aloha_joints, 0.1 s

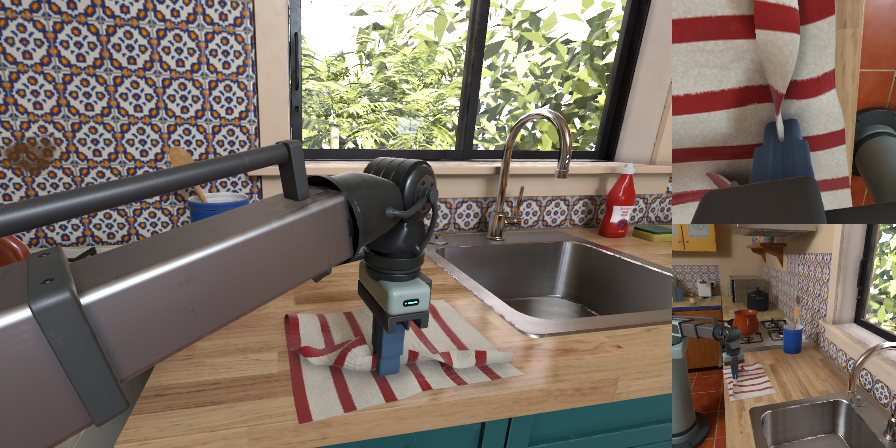R joints 58 100 162 162 0 -100 26, 476 -691 17, 0 0 -100, -99 -10 0, 2. Camera 139 -561 292, 95 -18 -26, -18 -98 2
[1.018, 1.748, 0.162, 0.162, 0.001, -1.749, 0.452, 0.02]

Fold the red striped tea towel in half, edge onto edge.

[1.018, 1.748, 0.163, 0.162, 0.001, -1.750, 0.452, 0.03]
